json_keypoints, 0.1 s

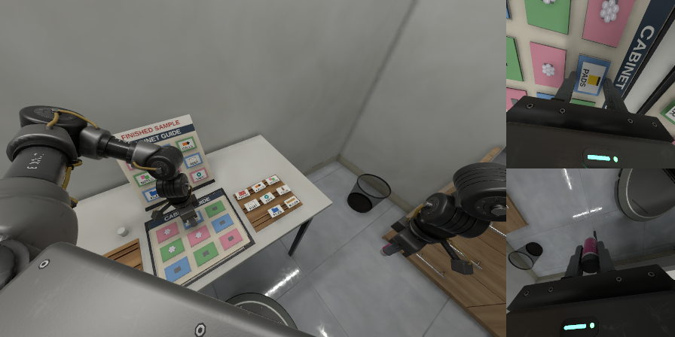R 410 -330 105, 0 0 -100, -71 71 0, 25. L 363 340 19, 0 -1 -100, 67 74 0, 49. Base. Head 16 47. Camera 127 22 639, 66 19 -73, 28 -96 0
{"right": {"points": [409.6, -329.6, 224.6, 426.0, -345.3, 104.7, 394.2, -313.7, 104.5]}, "left": {"points": [362.7, 341.2, 139.3, 386.4, 366.2, 19.3, 339.8, 314.7, 19.4]}, "base": [0.0, 0.0, 0.000], "head": [0.281, 0.819]}

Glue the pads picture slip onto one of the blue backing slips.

{"right": {"points": [409.7, -329.6, 224.7, 417.2, -336.6, 104.7, 403.1, -322.5, 104.7]}, "left": {"points": [362.1, 341.4, 139.7, 385.7, 366.2, 19.6, 339.3, 314.8, 19.8]}}
